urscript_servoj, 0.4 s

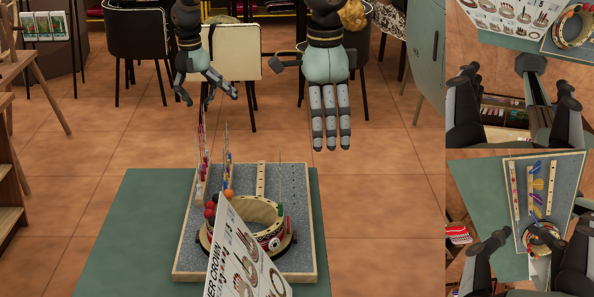R joints 115 35 -134 73 -70 30 -48, 614 -353 1084, -6 1 -100, -99 13 6, 28, tips 0 -24 145, 23 99 132, 0 22 146, -23 102 129. L joints 151 44 -121 131 -75 40 -100, 387 214 1258, 0 0 -100, 0 -100 0, 126, tips 0 76 145, 23 -74 147, 0 -74 147, -23 -74 147. Torso joints 847. Base. Camera 589 1218 1727, -2 -89 -45, -100 5 -5
servoj([2.0042, 0.6054, -2.3351, 1.2762, -1.2295, 0.5250, -0.8356]) # right
rq_move(199) # right
set_thumb([0.000, -0.024, 0.145]) # right
set_index([0.023, 0.099, 0.132]) # right
set_middle([0.000, 0.022, 0.146]) # right
set_ring([-0.023, 0.102, 0.129]) # right
servoj([2.6295, 0.7756, -2.1096, 2.2808, -1.3049, 0.7050, -1.7430]) # left
rq_move(0) # left
set_thumb([0.000, 0.076, 0.145]) # left
set_index([0.023, -0.074, 0.147]) # left
set_middle([0.000, -0.074, 0.147]) # left
set_ring([-0.023, -0.074, 0.147]) # left
set_torso([0.847])
set_base([0.000, 0.000, 0.0000])

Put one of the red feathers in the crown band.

servoj([1.9818, 0.5991, -2.3472, 1.2493, -1.2030, 0.5218, -0.8435]) # right
set_index([0.023, 0.103, 0.128]) # right
set_middle([0.000, 0.021, 0.146]) # right
set_ring([-0.023, 0.103, 0.129]) # right
set_base([0.000, 0.000, -0.0001])
